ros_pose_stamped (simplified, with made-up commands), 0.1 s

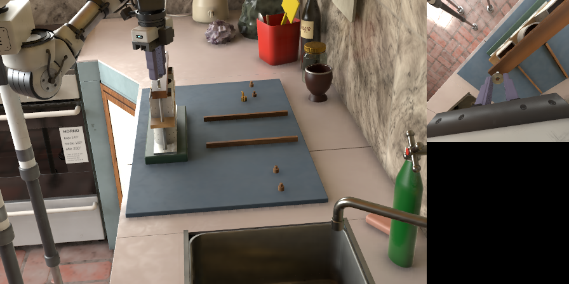R 558 -97 253, 0 0 -100, 51 86 0, 24. Base. Camera 641 -1421 767, 3 88 -48, 100 -6 -6
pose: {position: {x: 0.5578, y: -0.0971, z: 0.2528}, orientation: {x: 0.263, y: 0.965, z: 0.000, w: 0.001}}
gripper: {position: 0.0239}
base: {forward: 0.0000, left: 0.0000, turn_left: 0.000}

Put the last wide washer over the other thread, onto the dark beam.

pose: {position: {x: 0.5578, y: -0.0971, z: 0.2498}, orientation: {x: 0.263, y: 0.965, z: 0.000, w: 0.001}}
gripper: {position: 0.0169}
base: {forward: -0.0001, left: 0.0000, turn_left: 0.000}
